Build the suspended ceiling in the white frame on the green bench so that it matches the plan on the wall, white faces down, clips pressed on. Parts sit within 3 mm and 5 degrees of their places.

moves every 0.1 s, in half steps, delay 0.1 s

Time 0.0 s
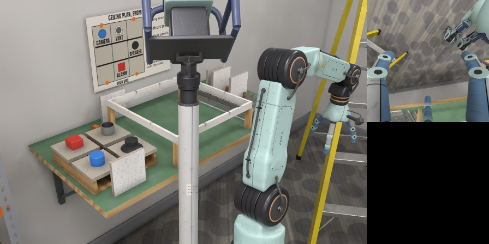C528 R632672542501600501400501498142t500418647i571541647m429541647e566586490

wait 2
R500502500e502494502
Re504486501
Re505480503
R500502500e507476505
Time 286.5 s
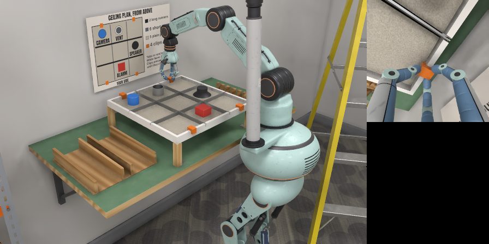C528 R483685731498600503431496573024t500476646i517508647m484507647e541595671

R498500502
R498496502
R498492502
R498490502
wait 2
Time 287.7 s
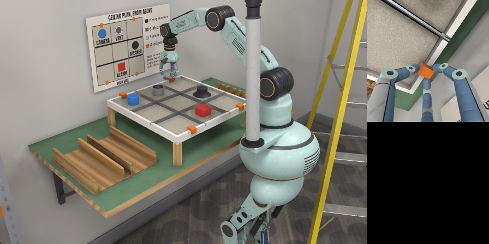C528 R483684732498600502431497573036t500470647i522510647m479510647e541594671

R500474500t500483500i517512499m483512499
R502456498t500495500i509507500
R509444484m498502500
R519436468
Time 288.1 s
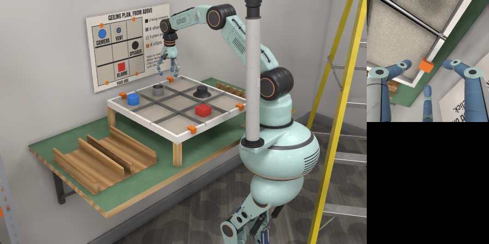C528 R484675730498600502431497573071t500456647i538522647m462521646e543590668

R528432448i499500500
R535430433498500498500
R538434428
R539442432
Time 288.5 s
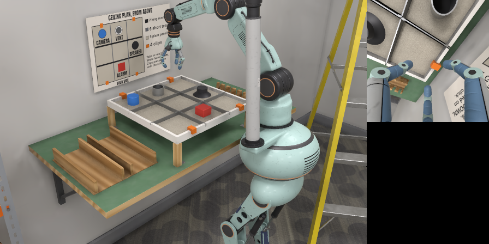C528 R491661717498600502431497573070t500457647i537522647m463521646e552576657

R534452439497500496500
R528460448
R520472462
R516480473
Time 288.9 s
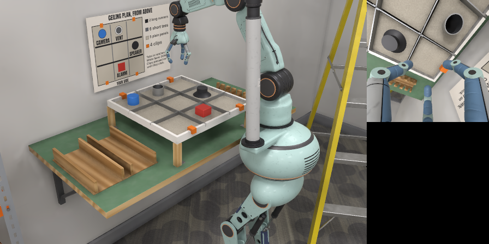C528 R497652706499600501431498573070t500457647i537522647m463521646e560568648

R508490486
hold
hold
hold
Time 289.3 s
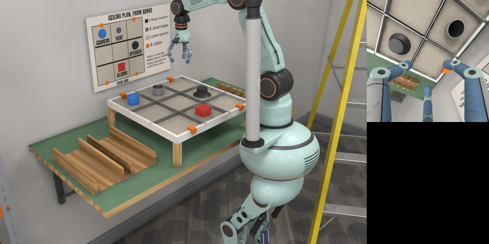C528 R498651704499600501431499573070t500457647i537522647m463521646e561566647

hold
hold
hold
hold
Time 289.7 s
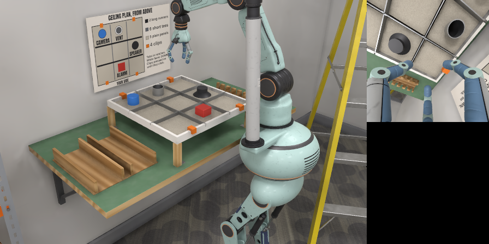C528 R498651704499600501431499573070t500457647i537522647m463521646e561567647

hold
hold
hold
hold
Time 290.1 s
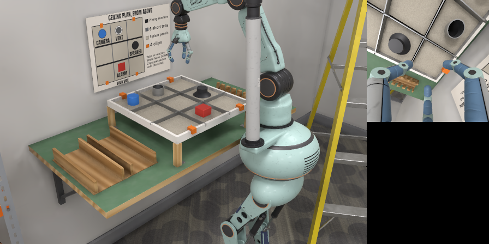C528 R498651704499600501431499573070t500457647i537522647m463521646e561567647

done
